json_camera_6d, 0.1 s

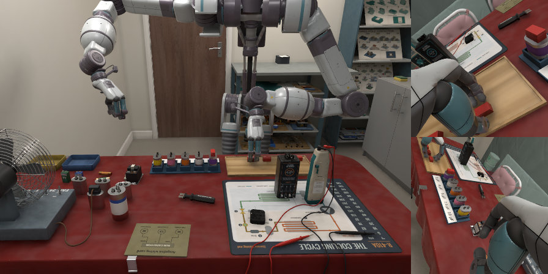R -375 -79 1224, 0 92 38, 70 27 -66, 10, tips 24 37 133, 26 80 136, 8 54 93. L 202 79 1248, 1 92 40, -2 -40 92, 31, tips 21 -32 153, 34 -83 155, 9 -83 155. Base. Camera 600, -1 -92 -39
{"right": {"position": [-0.375, -0.079, 1.224], "rotation": [0.715, -0.270, 0.645, 0.699, 0.275, -0.660], "gripper": 0.010, "thumb": [0.024, 0.037, 0.133], "index": [0.026, 0.080, 0.136], "middle": [0.008, 0.054, 0.093]}, "left": {"position": [0.202, 0.079, 1.248], "rotation": [-1.000, 0.017, -0.012, -0.017, -0.396, 0.918], "gripper": 0.031, "thumb": [0.021, -0.032, 0.153], "index": [0.034, -0.083, 0.155], "middle": [0.009, -0.083, 0.155]}, "base": [0.000, 0.000, 0.000]}

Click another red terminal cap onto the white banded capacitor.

{"right": {"position": [-0.375, -0.078, 1.224], "rotation": [0.715, -0.270, 0.645, 0.699, 0.275, -0.660], "gripper": 0.010, "thumb": [0.024, 0.037, 0.133], "index": [0.026, 0.079, 0.136], "middle": [0.008, 0.054, 0.092]}, "left": {"position": [0.202, 0.086, 1.251], "rotation": [-1.000, 0.014, -0.012, -0.017, -0.395, 0.919], "gripper": 0.031, "thumb": [0.021, -0.032, 0.153], "index": [0.034, -0.084, 0.155], "middle": [0.009, -0.083, 0.155]}, "base": [0.000, 0.000, 0.000]}
